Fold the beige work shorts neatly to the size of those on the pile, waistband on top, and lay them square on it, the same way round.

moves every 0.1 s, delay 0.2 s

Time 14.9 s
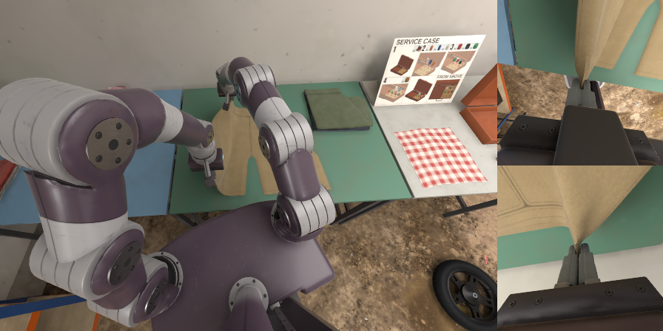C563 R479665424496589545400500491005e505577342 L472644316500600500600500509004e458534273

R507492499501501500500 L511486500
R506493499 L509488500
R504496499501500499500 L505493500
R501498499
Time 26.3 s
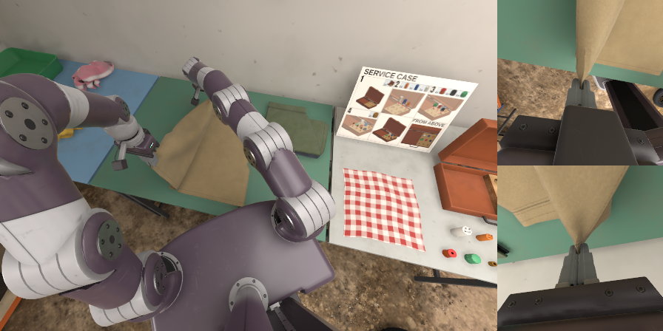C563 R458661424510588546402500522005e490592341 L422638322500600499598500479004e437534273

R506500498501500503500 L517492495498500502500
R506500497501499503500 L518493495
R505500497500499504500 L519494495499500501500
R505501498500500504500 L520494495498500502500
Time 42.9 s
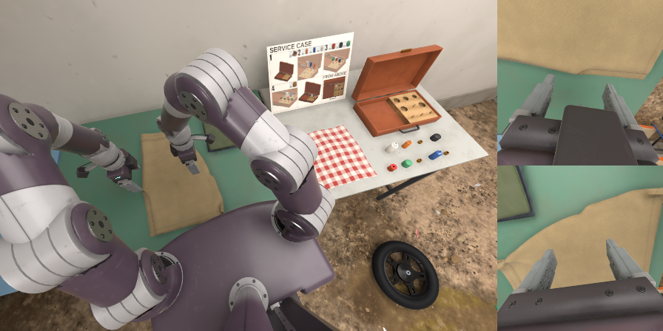C563 R447660331500600500533500405080e486549306 L398660314501600501533500405080e419545280

R491500492500496500500 L494499485500496500500 B502502480
R491500492500496500500 L494499485500496501500 B502502481
R492499492499497500500 L494499486500497501500 B501501482
R493498492500497501500 L496499486500497500500 B501501483
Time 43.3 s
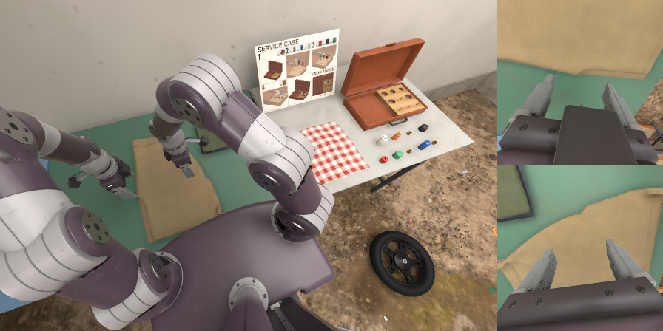C563 R443660328500600501538500407080e484550304 L395660308501600501538500407080e417544277

R494499493500497501500 L497499487500497500500 B502501483
R494499493500497500500 L497499488499497500500 B502501484
R494499494500497500500 L496499489499497500500 B501501486
R495499494500497500500 L497499489500497500500 B501501487
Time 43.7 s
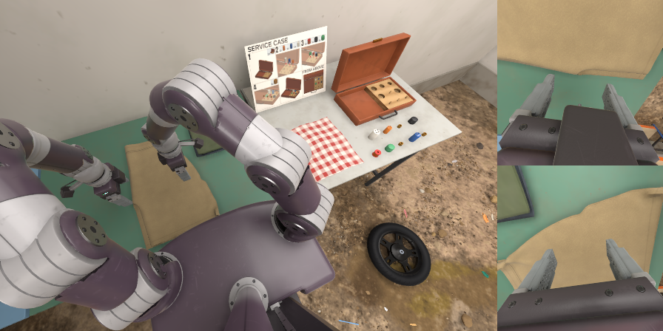C563 R439660325500600500543500410080e482551303 L392660302501600501543500410080e416543274

R496499493500497500500 L498499490 B501501488
R497499494 L498499491500498500500 B501501489
R497499495500499501500 L498499492500498501500 B501501490
R497500496500498501500 L499499493500498501500e499499497 B501501491
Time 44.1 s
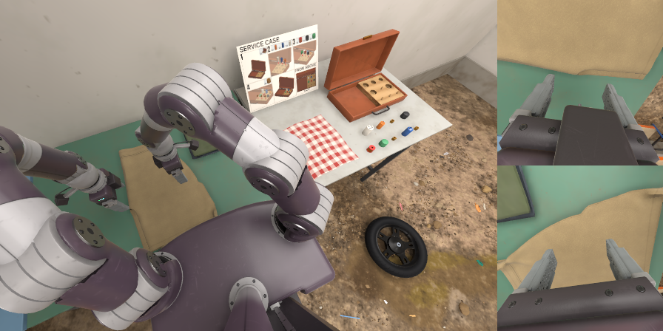C563 R437660322500600500546500411080e481551302 L391660298501600501546500411080e415543272

R498500496 L500498494 B501501493
R499499497500499500500 L500499495500499500500 B501500494
R499498497500499500500 L500499496 B500500495
R500499498 L501499497499499500500 B500500496
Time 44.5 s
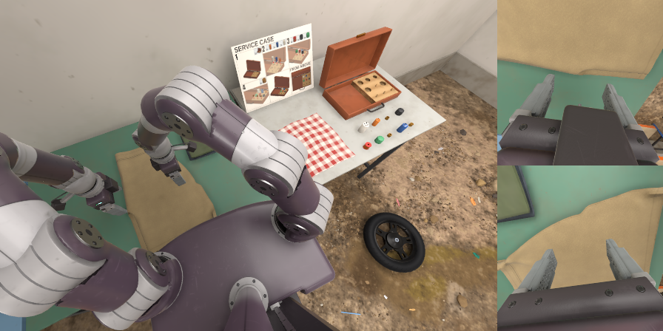C563 R436660321500600500548500412080e480552301 L390660295500600501548501412080e415542270

L501499497
R501499499
hold
R501499499
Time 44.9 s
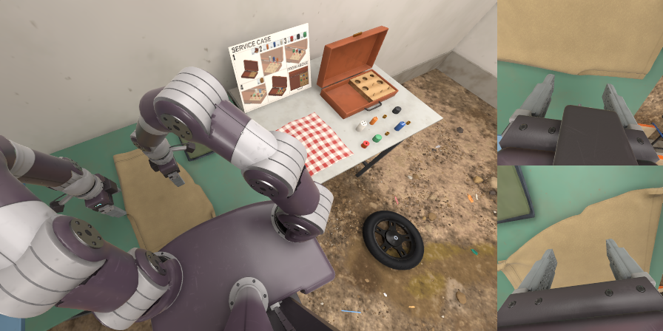C563 R435660320500600500549500413080e480552300 L389660294500600500549500413080e414542270

hold
hold
R501504500500500500496 L501503501500500500496
R500509501500500500492 L500508503500500500492
R499512503 L500511504
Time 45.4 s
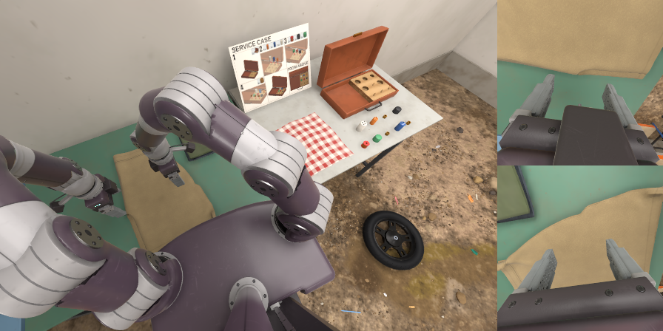C563 R435661320500600500549500413077e480552301 L389661294500600500549500413077e414543271

R499514503 L500513504
R499515502 L500515504500501501500
R500516502500501500500 L500516504
R500517502 L500516504
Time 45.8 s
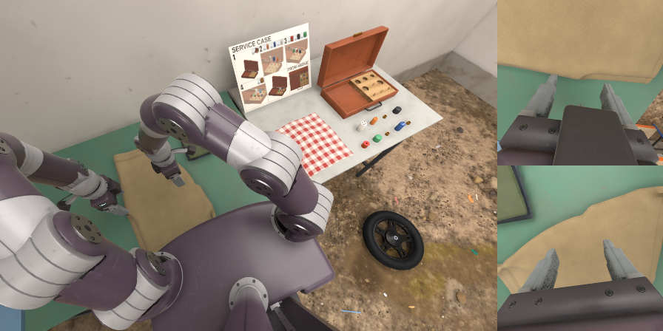C563 R434667321500600500549500413072e477557302 L389667296500600499548499412072e411547274

R499518501 L501517503
R500519500 L501518502501501500500
R500519500 L500518501
R501518500 L500517500
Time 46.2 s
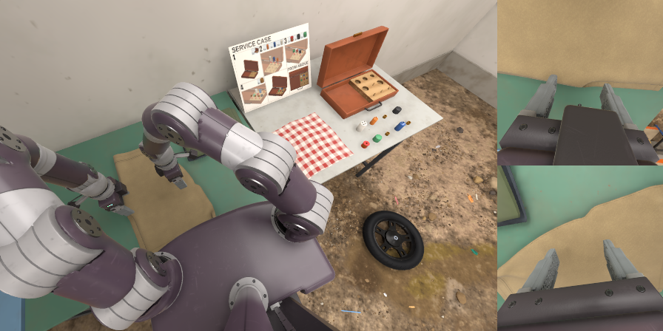C563 R434676322501600500548500412072e473563304 L389676298500600500548500412072e407553279

R501517500 L501516499
R501515500 L502515499
R501514500 L501513500
R501512500 L501511500
